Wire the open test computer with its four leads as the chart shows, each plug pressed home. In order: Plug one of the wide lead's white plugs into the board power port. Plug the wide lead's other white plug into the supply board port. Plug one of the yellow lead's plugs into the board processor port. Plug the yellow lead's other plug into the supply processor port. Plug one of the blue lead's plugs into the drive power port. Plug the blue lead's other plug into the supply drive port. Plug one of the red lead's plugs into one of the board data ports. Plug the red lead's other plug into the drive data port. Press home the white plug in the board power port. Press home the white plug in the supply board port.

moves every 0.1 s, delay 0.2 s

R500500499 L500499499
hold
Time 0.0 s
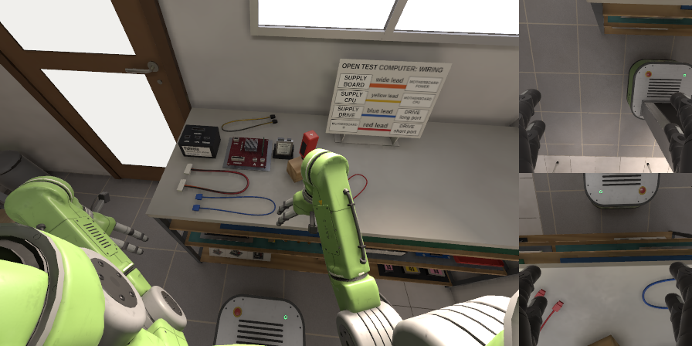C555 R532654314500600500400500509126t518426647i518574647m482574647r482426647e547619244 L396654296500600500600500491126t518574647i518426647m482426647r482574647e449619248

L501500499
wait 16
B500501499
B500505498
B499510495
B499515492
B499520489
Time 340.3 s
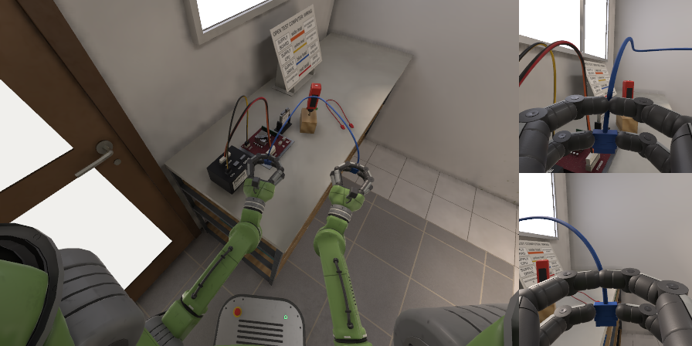C555 R573632348545477587589500454000t519491629i518500630m482517630r482482630e549643217 L505632357526481595596500474000t518509631i518495631m482482630r482518630e441647237

B499489513
B499489513
B499489513
B499488513
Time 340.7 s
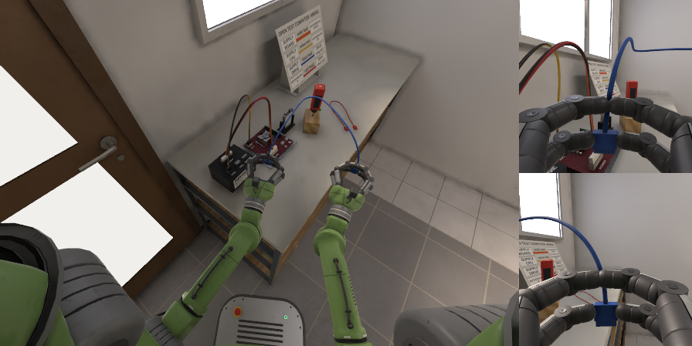C555 R574632348544477587589500454000t519491629i518500630m482517630r482482630e549643217 L505632357526481595596500474000t518509631i518495631m482482630r482518630e442647237

B499488513
B499488513
B499489513
B498489513
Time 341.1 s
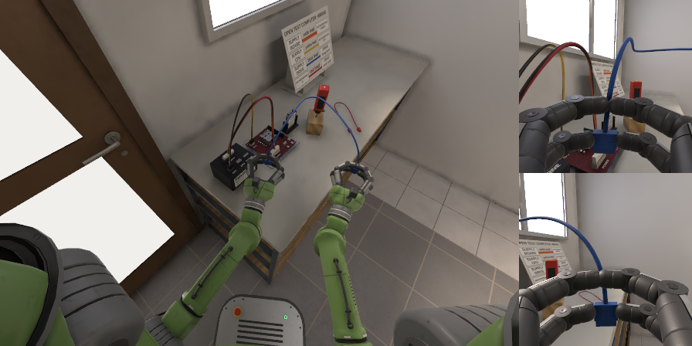C555 R574632348544477587589500454000t519491629i518500630m482517630r482482630e549643217 L505632357526481595596500474000t518509631i518495631m482482630r482518630e442647237

B498489513
B499489513
B499489512
B499489512
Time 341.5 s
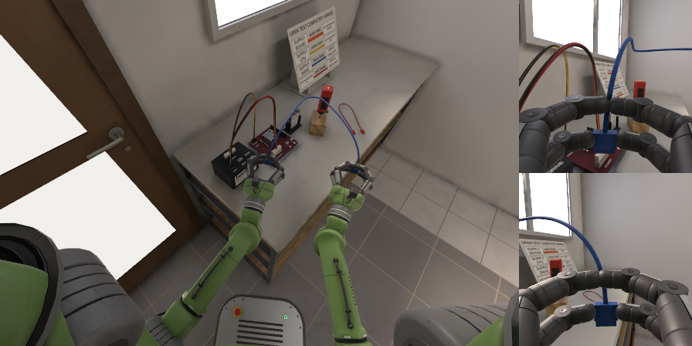C555 R573632348544477587589500454000t519491629i518500630m482517630r482482630e549643217 L505632357526481595596500474000t518509631i518495631m482482630r482518630e442647237

B499489512
B499490512
B499491510
B499491510
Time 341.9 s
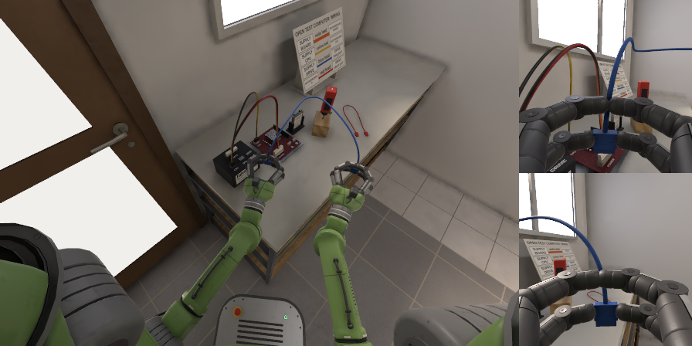C555 R573632348544477587589500454000t519491629i518500630m482517630r482482630e549643217 L505632357526481595596500474000t518509631i518495631m482482630r482518630e442647237

B499492509
B499492509
B500493508
B500493508
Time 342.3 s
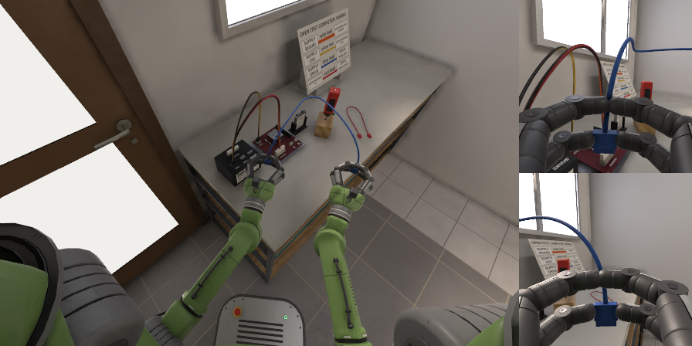C555 R573632348544477587589500454000t519491629i518500630m482517630r482482630e549643217 L505632357526481595596500474000t518509631i518495631m482482630r482518630e442647237

B499494507
B499495506
B499496505
B500496504
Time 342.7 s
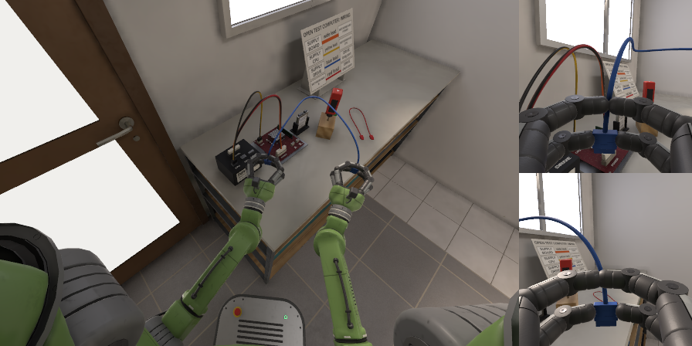C555 R573632348544478587589500454000t519491629i518500630m482517630r482482630e549643217 L505632357526481595596500474000t518509631i518495631m482482630r482518630e441647237

B500497504
B500498503
hold
Lt500481485
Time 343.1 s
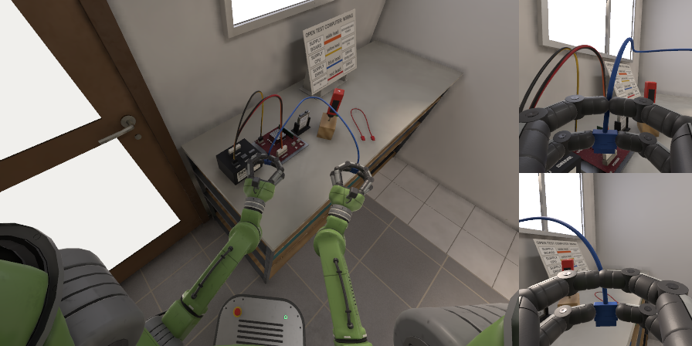C555 R573632348544477587589500454000t519491629i518500630m482517630r482482630e549643217 L505632357526481595596500474000t518509631i518495631m482482630r482518630e442647237

B500499501
hold
B500497502
B501496503
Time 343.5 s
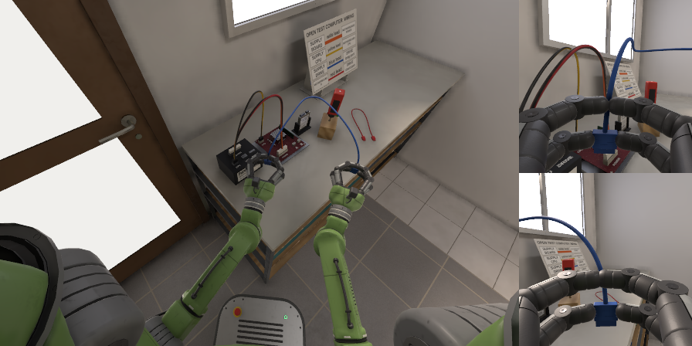C555 R573632348544477587589500454000t519491629i518500630m482517630r482482630e549643217 L505632357526481595596500474000t518509631i518495631m482482630r482518630e442647237

B501495505
B501494506
B501493507
B501492508
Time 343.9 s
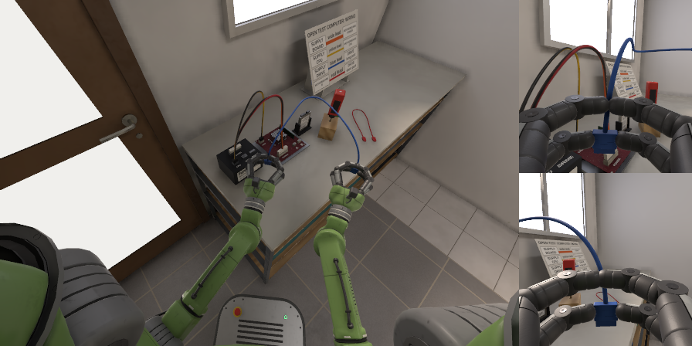C555 R573632348544477587589500454000t519491629i518500630m482517630r482482630e549643217 L505632357526481595596500474000t518509631i518495631m482482630r482518630e442647237

B501491509
B501490509
B501490510
B502490510
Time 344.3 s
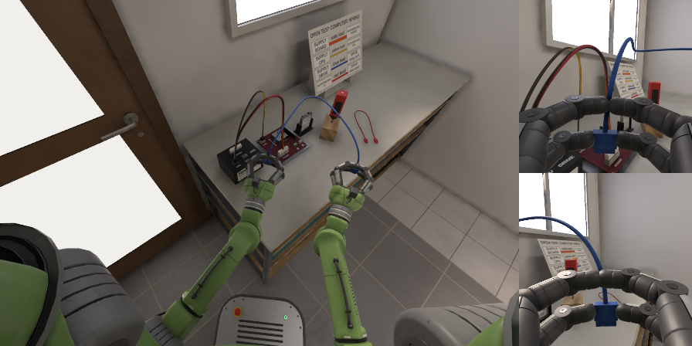C555 R574632348544477587589500454000t519491629i518500630m482517630r482482630e549643217 L505632357526481595596500474000t518509631i518495631m482482630r482518630e442647237

B502489511
B502489511
B501489511
B501489511
